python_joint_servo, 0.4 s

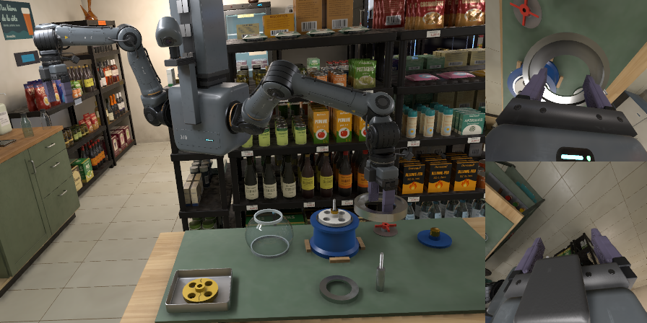R joints 167 -2 146 81 85 81 -129, 428 -345 509, 0 0 -100, 0 -100 0, 94. L joints 133 35 94 83 62 37 95, 210 758 196, 0 1 -100, 75 66 0, 70. Torso joints 755. Base. Camera 1256 967 716, -79 -51 -34, -52 85 -7
right.servo_j([2.916, -0.034, 2.540, 1.415, 1.477, 1.415, -2.250])
right.gripper.move(0.094)
left.servo_j([2.318, 0.602, 1.649, 1.453, 1.074, 0.650, 1.656])
left.gripper.move(0.070)
torso.move(0.755)
base.move(0.000, 0.000, 0.000)

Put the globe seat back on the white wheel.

left.servo_j([2.339, 0.324, 1.540, 1.766, 1.146, 0.656, 1.609])
left.gripper.move(0.075)
